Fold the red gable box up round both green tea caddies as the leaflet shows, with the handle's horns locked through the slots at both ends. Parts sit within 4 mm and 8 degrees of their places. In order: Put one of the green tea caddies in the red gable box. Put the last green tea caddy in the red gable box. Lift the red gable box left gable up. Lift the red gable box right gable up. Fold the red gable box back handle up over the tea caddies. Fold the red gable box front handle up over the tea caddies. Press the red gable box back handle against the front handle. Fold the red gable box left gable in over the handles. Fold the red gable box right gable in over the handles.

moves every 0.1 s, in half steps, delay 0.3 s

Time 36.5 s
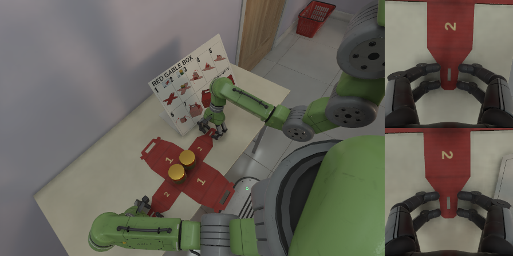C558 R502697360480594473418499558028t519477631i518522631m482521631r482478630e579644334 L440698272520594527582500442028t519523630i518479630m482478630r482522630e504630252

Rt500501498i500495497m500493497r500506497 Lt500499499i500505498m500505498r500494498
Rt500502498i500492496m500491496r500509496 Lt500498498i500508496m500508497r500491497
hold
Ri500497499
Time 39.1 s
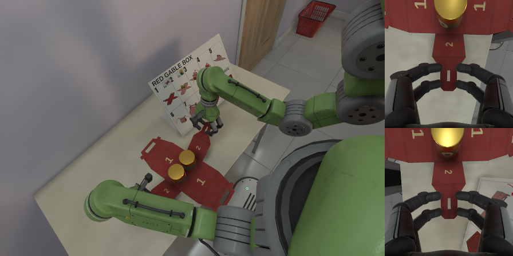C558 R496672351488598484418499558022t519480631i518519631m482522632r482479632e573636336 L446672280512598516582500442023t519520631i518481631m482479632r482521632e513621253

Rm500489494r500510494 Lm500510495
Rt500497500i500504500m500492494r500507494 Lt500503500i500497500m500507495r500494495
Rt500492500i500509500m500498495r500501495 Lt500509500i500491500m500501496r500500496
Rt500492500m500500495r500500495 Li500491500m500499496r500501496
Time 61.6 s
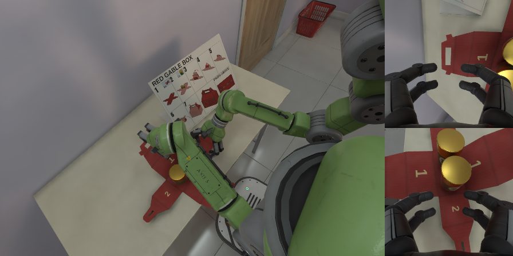C558 R492682331452582469428483567052t519466633i518534633m482534634r482466633e594642328 L448655329455582536567557453040t519528630i518472630m482472630r482528630e527629251

R524506462524500506500 L472518455505500462500
R524506462522500506500 L471522449505500462500
R522506462522500506500 L471524449503500464500
R522506462524498506500 L472526451503500464500
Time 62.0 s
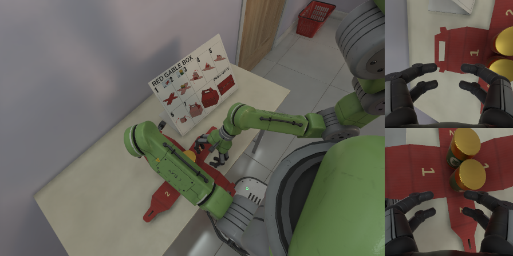C558 R497683324449584483429470563052t519466633i518534633m482534634r482466633e604640330 L443658324478591534578538450040t519528630i518472630m482472630r482528630e517624258

R522508462524498506500 L476530456503500464500
R522508462522500506500 L482538458507502465500
R521506466520500504500 L490558461515500469500
R519504472516500503500 L497578466521498474500
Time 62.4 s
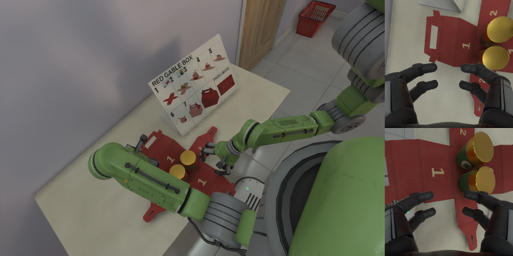C558 R501685316446584497430456556052t519466633i518534633m482534634r482466633e609639337 L438663313503593537585517451040t519528630i518472630m482472630r482528630e507620260

R514504477512500503500 L505588472522496478500
R512504483510500503500 L508582481522496482500
R507502489 L507562489517498488500
R505500494504500500500 L507540493511498491500
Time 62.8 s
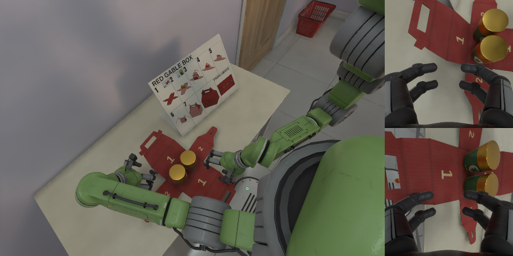C558 R505686310443582508432447550052t519466633i518534633m482534634r482466633e607639345 L436677306523585548588503452040t519528630i518472630m482472630r482528630e498620258

L504518496
hold
hold
hold
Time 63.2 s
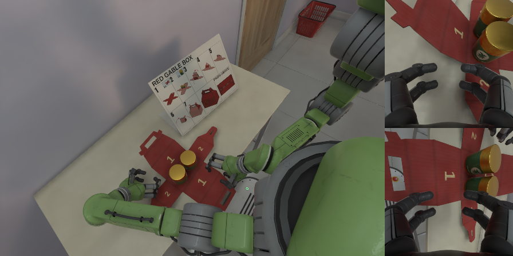C558 R506686308442580512432444548052t519466633i518534633m482534634r482466633e604639347 L438689304530576557589500453040t519528630i518472630m482472630r482528630e493624256

hold
hold
hold
R502500498
hold
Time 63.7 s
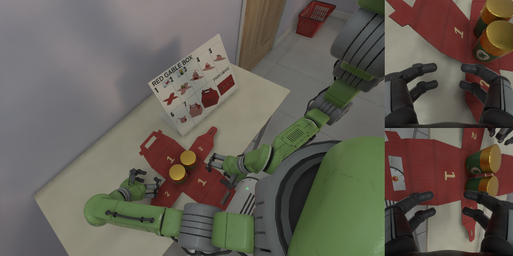C558 R506686308442581512432444548052t519466633i518534633m482534634r482466633e604639347 L438689304530577557589500454040t519528630i518472630m482472630r482528630e493624256

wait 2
B498500500
B489500500
B474500500
L506494497 B460500500
B456500500
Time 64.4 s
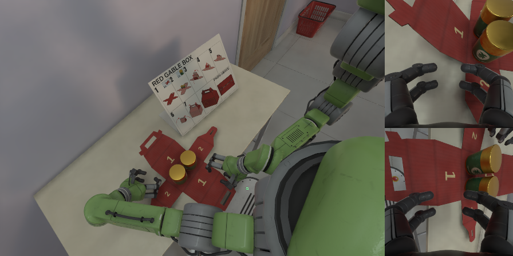C558 R506686308442581512432444548052t519466633i518534633m482534634r482466633e604640347 L438689304530577557589500454040t519528630i518472630m482472630r482528630e494624256

B462500500
L500498500 B477500500
hold
R485506513
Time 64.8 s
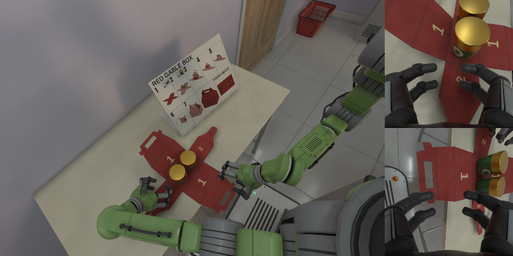C558 R520686298442580512432444548052t519466633i518534633m482534634r482466633e615639339 L452688294530577557589500454040t519528630i518472630m482472630r482528630e506624248

hold
hold
hold
hold
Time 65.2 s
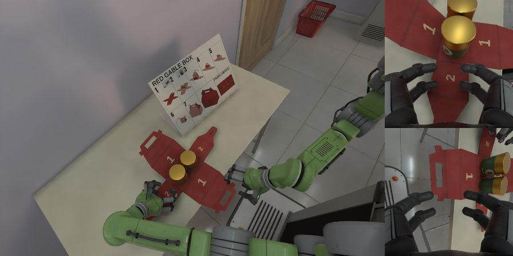C558 R522687297442581512432444548052t519466633i518534633m482534634r482466633e621640335 L453689293530577557589500454040t519528630i518472630m482472630r482528630e509624245

hold
hold
hold
hold
